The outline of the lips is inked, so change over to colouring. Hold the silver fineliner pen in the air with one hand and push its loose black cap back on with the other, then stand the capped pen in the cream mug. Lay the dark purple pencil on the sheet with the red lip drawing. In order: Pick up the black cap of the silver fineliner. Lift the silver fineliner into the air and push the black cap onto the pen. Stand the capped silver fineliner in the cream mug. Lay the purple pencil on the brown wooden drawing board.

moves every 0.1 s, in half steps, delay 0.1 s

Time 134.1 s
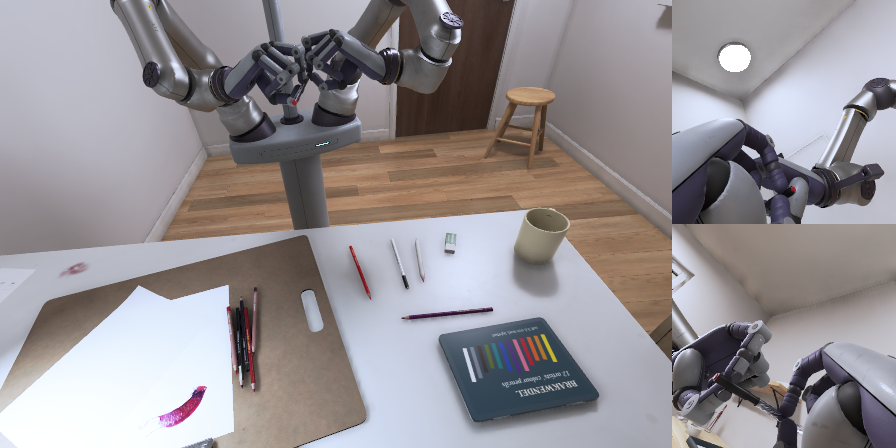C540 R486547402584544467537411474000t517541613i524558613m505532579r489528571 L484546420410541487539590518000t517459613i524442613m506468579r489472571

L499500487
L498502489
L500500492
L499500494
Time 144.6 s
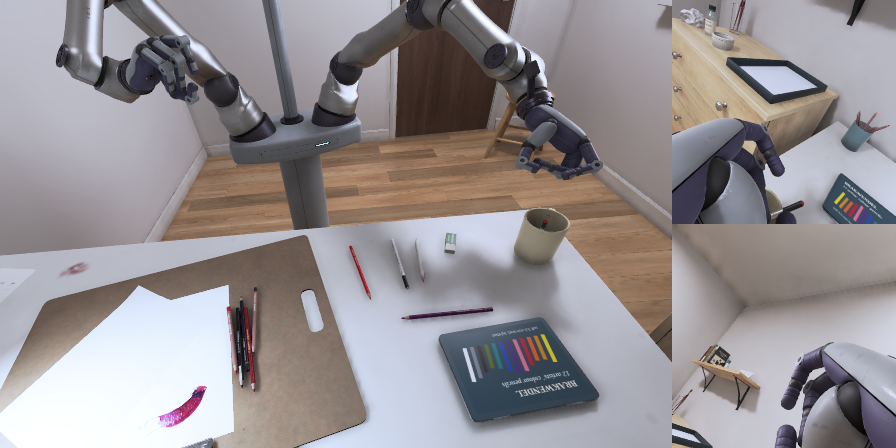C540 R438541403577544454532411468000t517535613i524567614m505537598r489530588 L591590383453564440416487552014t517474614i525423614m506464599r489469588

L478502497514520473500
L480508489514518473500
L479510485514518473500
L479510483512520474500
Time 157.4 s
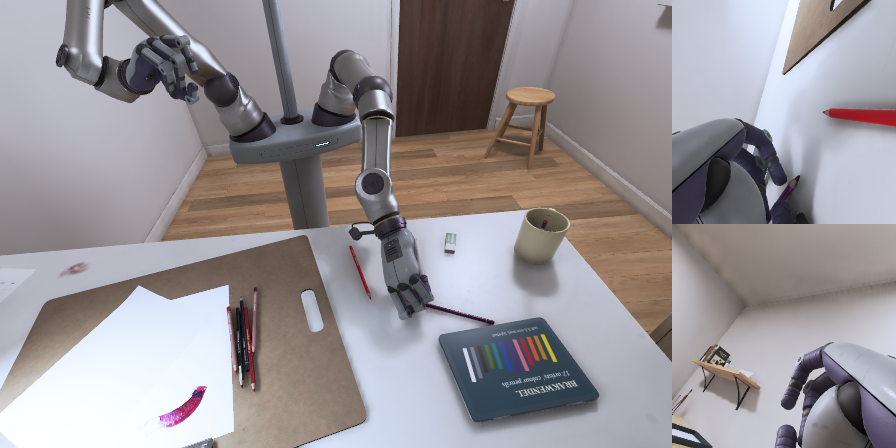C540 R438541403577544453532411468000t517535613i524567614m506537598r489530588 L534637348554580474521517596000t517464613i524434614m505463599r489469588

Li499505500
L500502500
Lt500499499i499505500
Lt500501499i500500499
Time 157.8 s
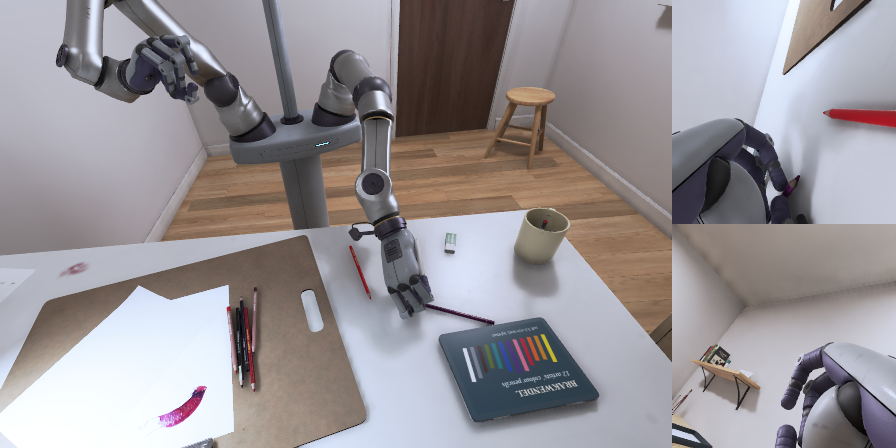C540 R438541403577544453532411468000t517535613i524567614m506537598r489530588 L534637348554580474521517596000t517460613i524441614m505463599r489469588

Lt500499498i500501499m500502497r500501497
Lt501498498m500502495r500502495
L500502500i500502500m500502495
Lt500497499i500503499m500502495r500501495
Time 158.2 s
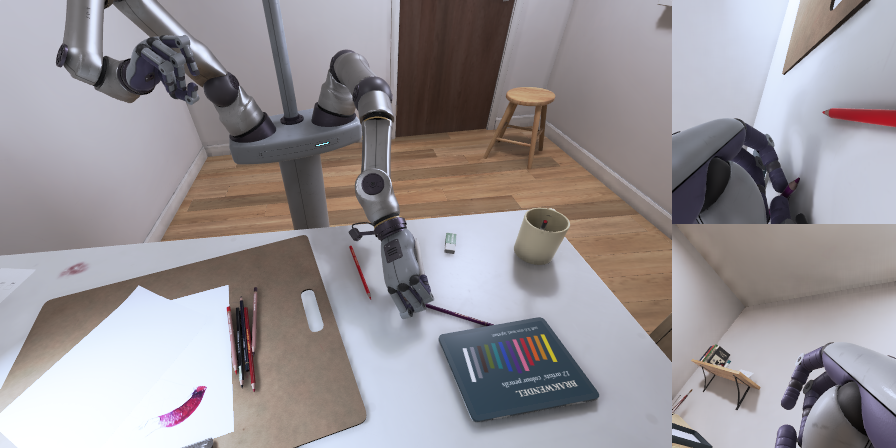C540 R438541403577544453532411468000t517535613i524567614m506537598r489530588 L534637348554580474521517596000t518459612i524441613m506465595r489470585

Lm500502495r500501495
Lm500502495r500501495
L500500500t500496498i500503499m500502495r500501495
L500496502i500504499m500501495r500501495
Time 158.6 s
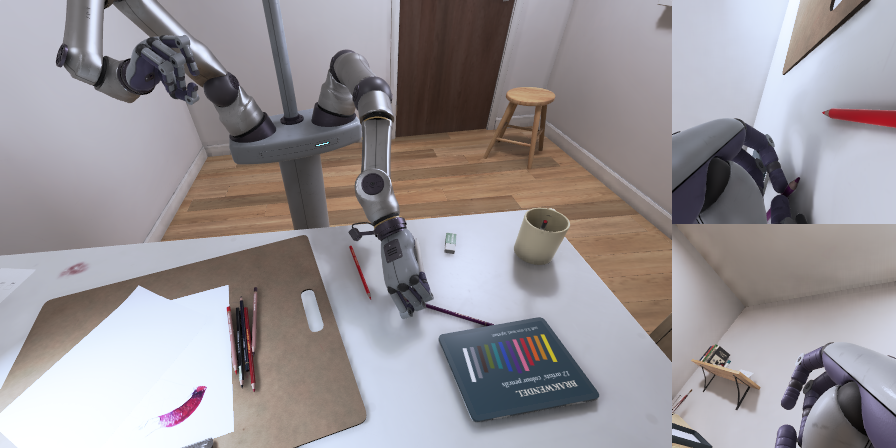C540 R438541403577544453532411468000t517535613i524567614m506537598r489530588 L534637348554580474521517596000t518459613i524442613m506467590r489472580

L498490502m500501495r500501495
L498482502t500497498i500503499m500501495r500500495
L496478501t500498498i500501499m500500497r500499497
L493476503m500499500r500499501
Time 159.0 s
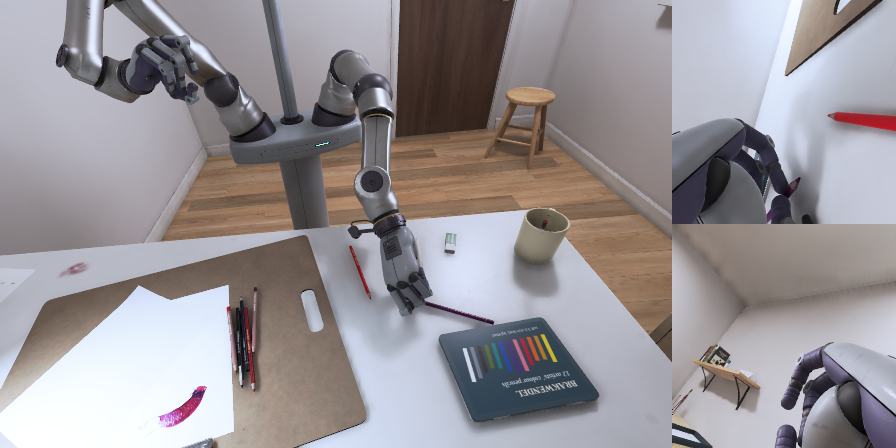C540 R438541403577544453532411468000t517535613i524567614m505537598r489530588 L533634349554580474521517596000t518459614i524442614m505469583r489472573

L491476504m500499503r500499503
L489480504m500499504r500500504
L491486502
hold
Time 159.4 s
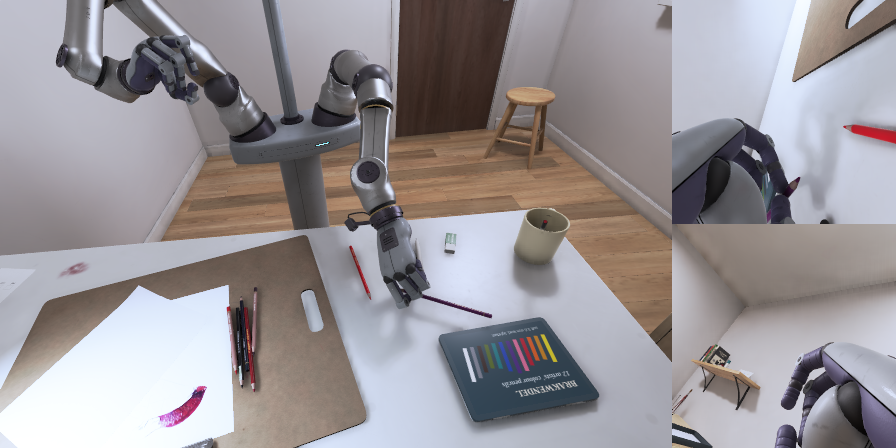C540 R438541403577544453532411468000t517535613i524567614m506537598r489530588 L531629349554580474521517596000t518459613i524442614m506467586r489472576

hold
hold
L483496504502504500500
L459490507502508500500
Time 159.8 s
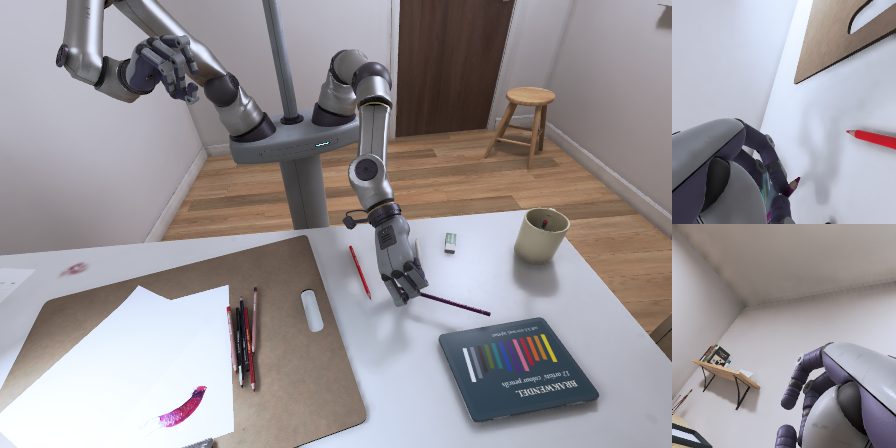C540 R438541403577544453532411468000t517535613i524567614m506537598r489530588 L531629350554580474522517596000t518459613i524442614m505467587r489472577

L434484512500514500500
L413484513500518500500
L403488513500520500500
L403494511500520500500
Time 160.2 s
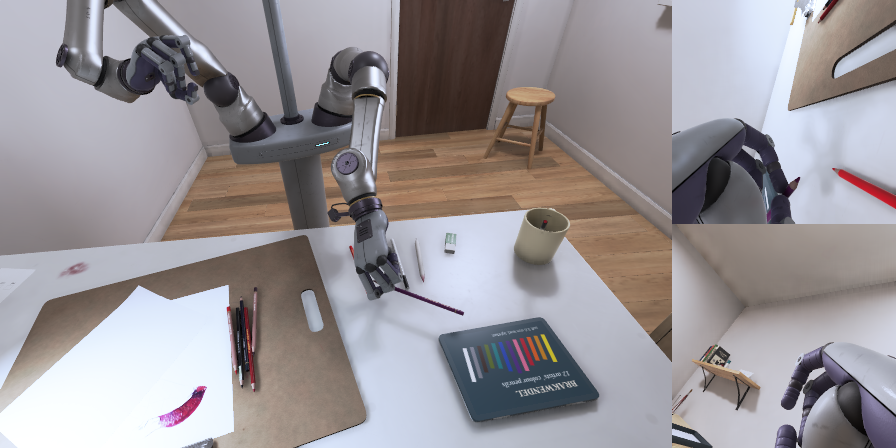C540 R438541403577544453532411468000t517535613i524567614m505537598r489530588 L515626352551580468532517593000t518459613i524442614m506467587r489472577

L402498509500522500500
L402498507500522500500
L404500507502522500500t499498498m500500501r500499501
L402500509502522500500
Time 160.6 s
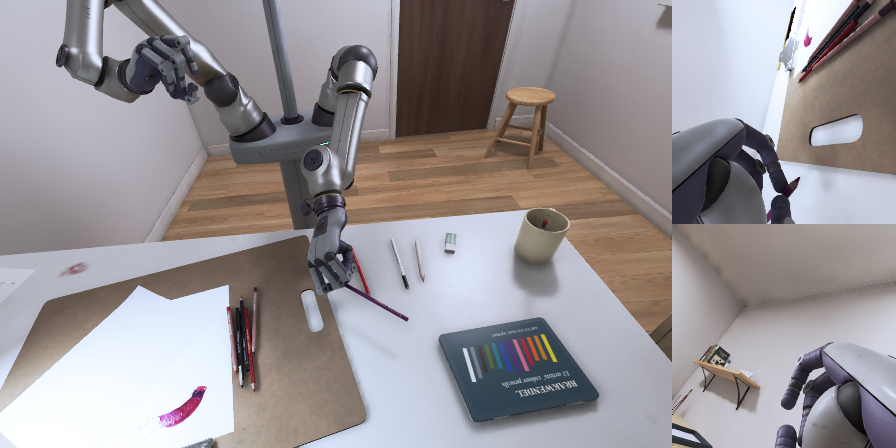C540 R438541403577544453532411468000t517535613i524567614m505537598r489530588 L493625353546579460547517587000t518459613i524442614m505467587r489472577

L400500506500522500500
L402500507500522500500
L405500505500522502500
L402500507500522502500
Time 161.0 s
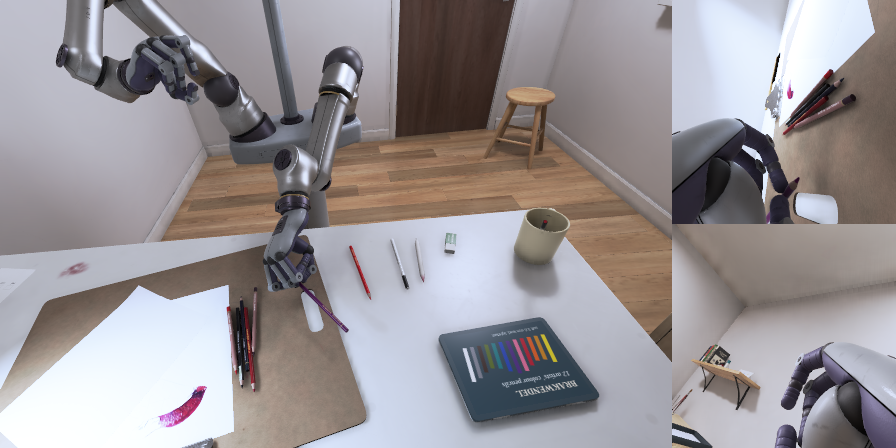C540 R438541403577544453532411468000t517535613i524567614m506537598r489530588 L471625354538580453561516578000t517459613i524441614m506467588r489471578

L405500505500522500500
L403500505500522500500
L401504504500522500500
L405508505498522500500
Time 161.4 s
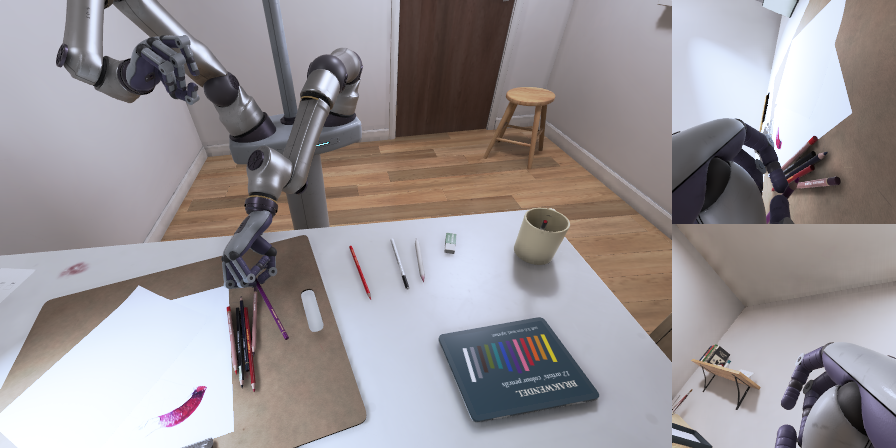C540 R438541403577544453532411468000t517535613i524567614m505537598r489530588 L449625356530580448573516567000t517459613i524441614m506467588r489471578

L413518503498520502500
L427524498500516502500
L441524497500514500500
L460518497498510500500i500502499m500500499
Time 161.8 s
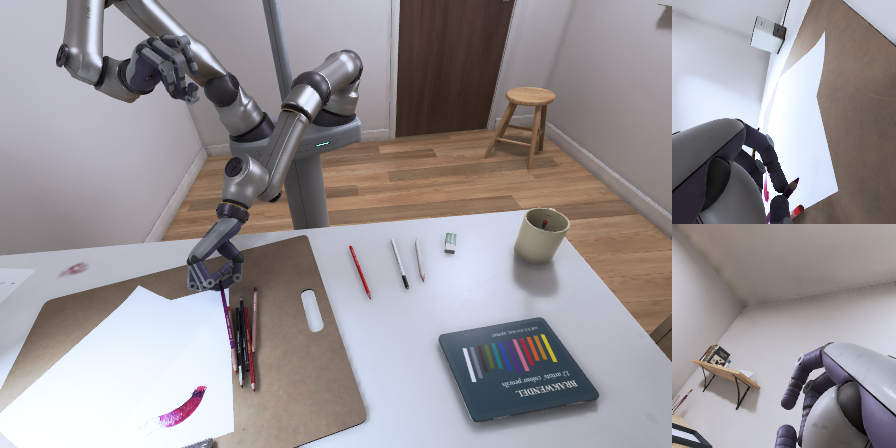C540 R438541403577544453532411468000t517535613i524567614m505537598r489530588 L433629356523580445580516557000t517459613i524441614m506467588r489471578

L482510496r500500499
L492504498
hold
Lm500500501r500500501
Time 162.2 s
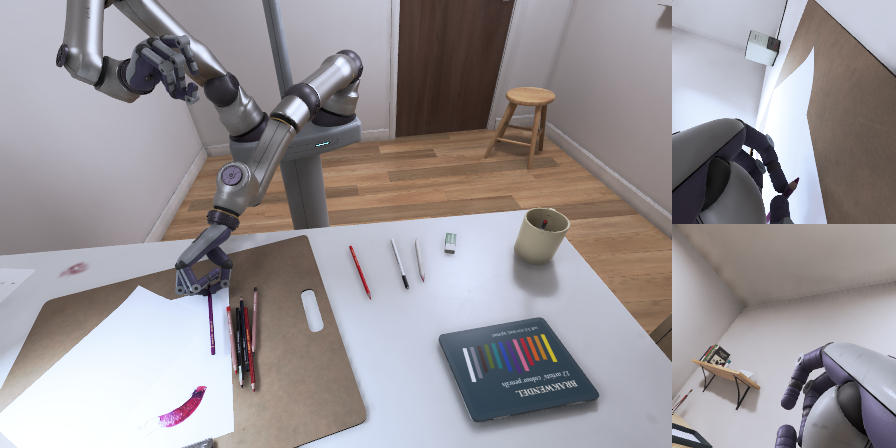C540 R438541403577544453532411468000t517535613i524567614m505537598r489530588 L428632356521580443583517553000t517459613i524441614m505467587r489471577

hold
L502502498
L505506497
L507506495
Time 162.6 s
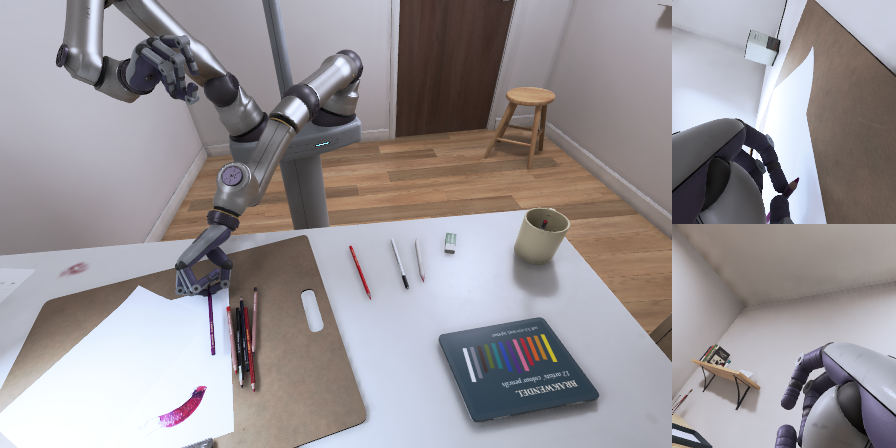C540 R438541403577544453532411468000t517535613i524567614m506537598r489530588 L428632356521580443583516553000t517459613i524441614m505467588r489471578

L507506495
L505508497
L502510498
L502510498
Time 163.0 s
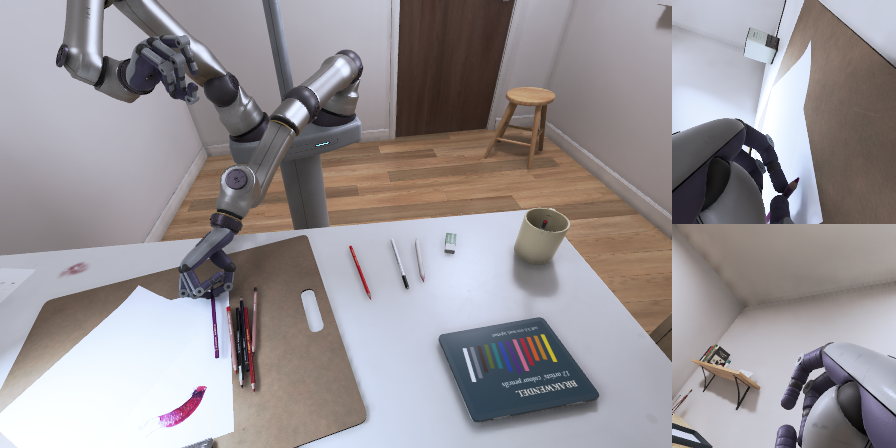C540 R438541403577544453532411468000t517535613i524567614m505537598r489530588 L429633355521580443583516553000t517459613i524441614m506467588r489471578

L502510498
L500510500
L500510500
L500510500
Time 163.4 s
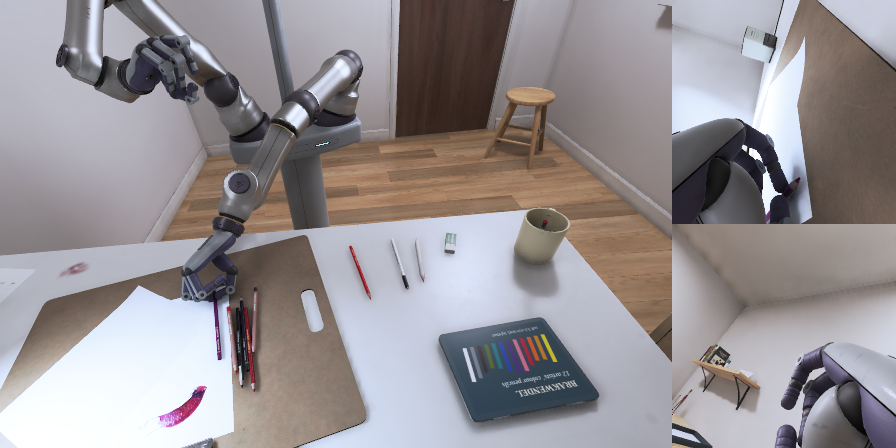C540 R438541403577544453532411468000t517535613i524567614m506537598r489530588 L429636355521580443583516553000t517459613i524441614m505467588r489471578

L500500500t501498499i500503499
Lm500500499r500500499
hold
Lm500500498r500501498
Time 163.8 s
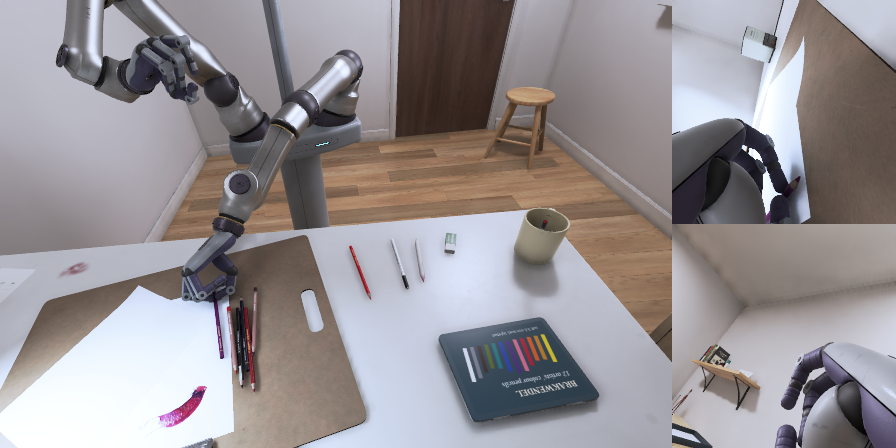C540 R438541403577544453532411468000t517535613i524567614m505537598r489530588 L429636355521580443583516553000t517459613i524442614m506467588r489471578

hold
hold
Lt500499499i500501500
Lt500499500i500501500m500500501r500499501
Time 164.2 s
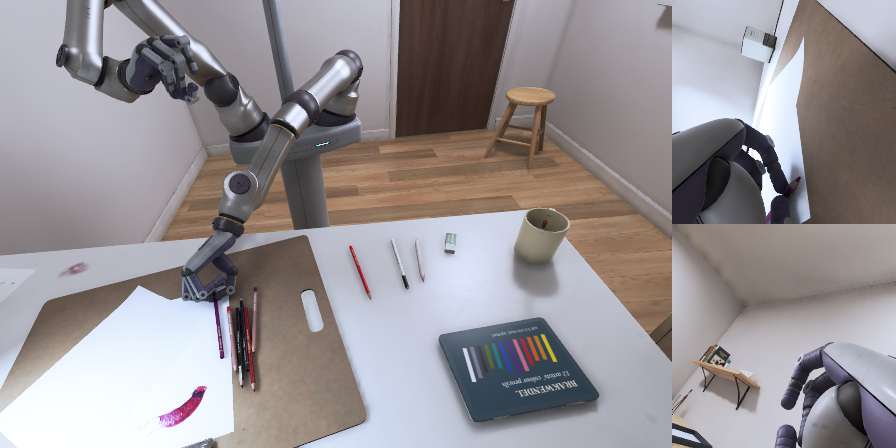C540 R438541403577544453532411468000t517535613i524567614m506537598r489530588 L429636355521580443583516553000t517459613i524442614m505467586r489472576

Lt500501500i500499500
Lt500502500i500498500
Lt500503501i500497500
Lt500503500i500497500
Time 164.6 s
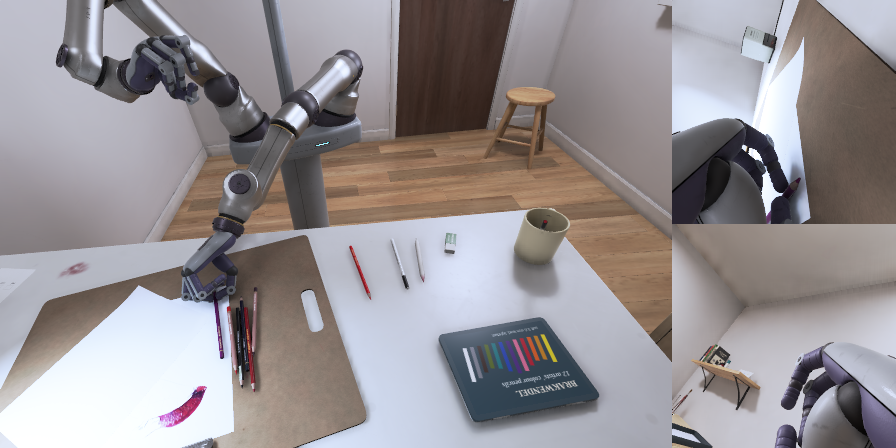C540 R438541403577544453532411468000t517535613i524567614m505537598r489530588 L429636355521580443583516553000t517460613i524441614m505467587r489471577

Lt500504500i500493500m500499504r500500503
Lt500503499i500495500m500498507r500499507
Lt500501499m500497509r500499508
Lm500498507r500499507
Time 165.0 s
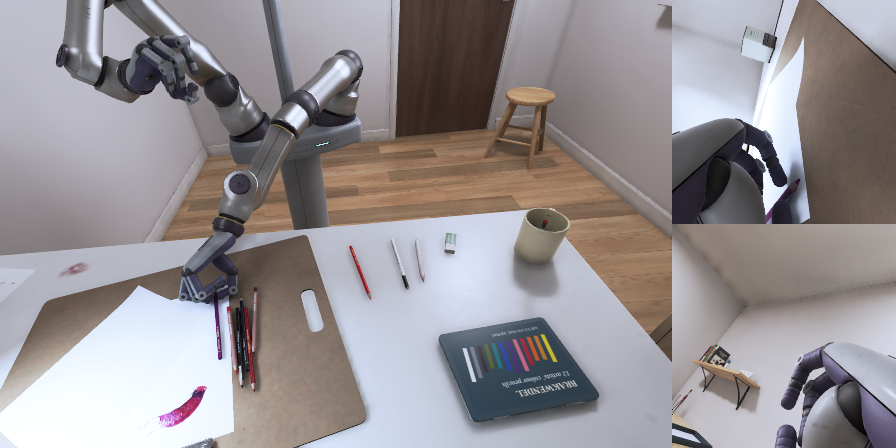C540 R438541403577544453532411468000t517535613i524567614m506537598r489530588 L429636355521580443583516553000t517464613i524434614m506466593r489470583

Lm500498505r500499505
Lt501500500
L500498500
L500490500m500500501r500500501
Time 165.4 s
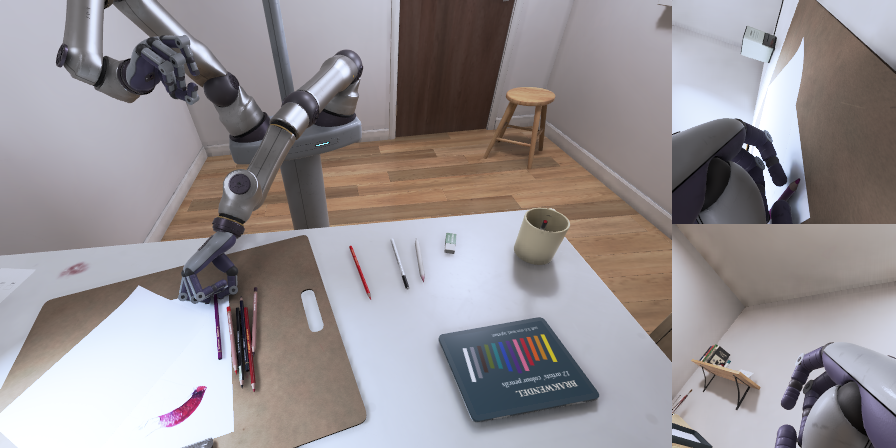C540 R438541403577544453532411468000t517535613i524567614m505537598r489530588 L429636355521580443583516553000t517464613i524434614m505464598r489469587

L500480500
L503468505
L506462510
L513462515
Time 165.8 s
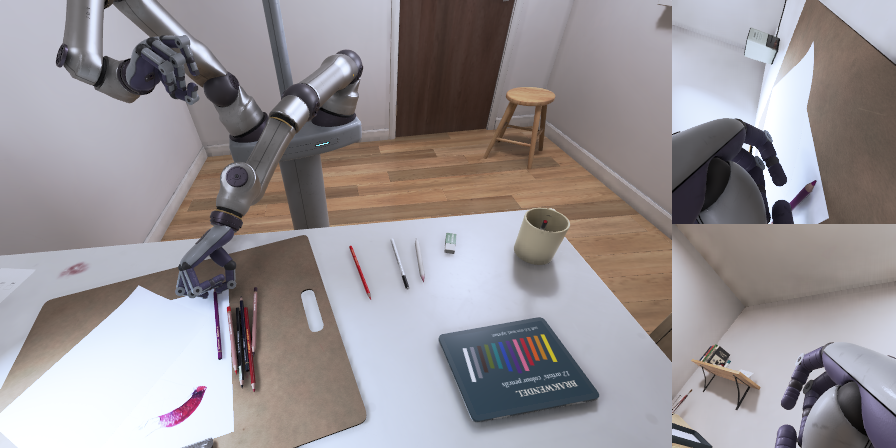C540 R438541403577544453532411468000t517535613i524567614m506537598r489530588 L430629356521580444583516554000t518464613i524434614m506464598r489469588

L517468522
L519470525500500502500
L522470530
L532470538
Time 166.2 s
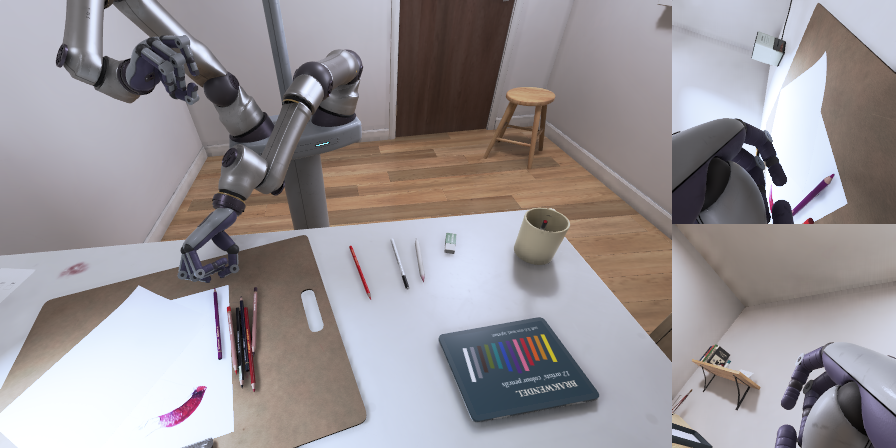C540 R438541403577544454532411468000t517535613i524567614m505537598r489530588 L434622360521579443583517554000t518464613i524434614m505464598r489469588

L542474549502500500500
L547470554502500498500
L548468558505498497500
L535476543
